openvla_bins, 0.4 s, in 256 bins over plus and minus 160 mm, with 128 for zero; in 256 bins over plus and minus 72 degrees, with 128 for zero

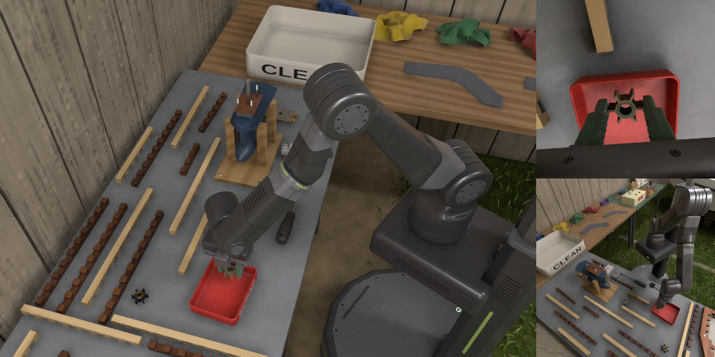R -92 224 1239, 0 67 74, 94 25 -23, 38. Base. Camera 1115, 0 -67 -74

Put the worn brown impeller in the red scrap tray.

128 139 141 128 128 128 117 128 128 128
